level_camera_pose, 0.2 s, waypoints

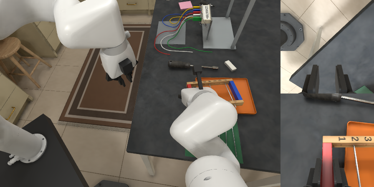R 133 559 351, -2 71 70, 100 1 2, 13. L -110 474 376, 1 100 1, 81 -1 59, 22. Camera 1442, -10 84 54, 99 12 0
R533640338498571570600501502013 L472618344501600501581499559022

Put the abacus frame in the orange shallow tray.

R545642341507565576600500491000 L466618340500600500581500559022
